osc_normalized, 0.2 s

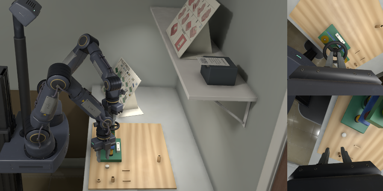R 367 -217 111, 0 0 -100, 87 49 0, 37. L 408 -27 200, 0 0 -100, 71 -71 0, 12. Base. Camera 354 -1588 1190, 12 88 -47, 99 -9 8

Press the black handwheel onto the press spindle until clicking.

[0.000, 0.000, 0.000, 0.000, 0.000, 0.000, 0.33, -0.001, -0.004, -0.040, 0.000, 0.000, 0.000, 0.78, 0.000, 0.000, 0.000]
